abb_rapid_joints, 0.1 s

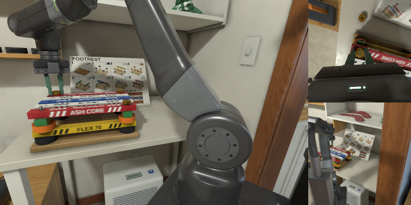R joints -13 43 59 0 77 27, 660 74 134, 1 0 -100, -23 -97 0, 27. Torso joints 431. Base. Camera 12 324 286, 54 -79 -30, -82 -58 4
MoveAbsJ [-13.3,42.6,59.3,-0.3,77.4,27.0], vmax, fine, tool0;
g_MoveTo 27.1;
Set_torso [431.3];
Set_base [0.0,0.0,0.0];

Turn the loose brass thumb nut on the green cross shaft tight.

MoveAbsJ [-13.4,42.5,59.6,-0.1,77.8,56.0], vmax, fine, tool0;
g_MoveTo 0.0;
Set_base [-0.1,0.2,0.0];
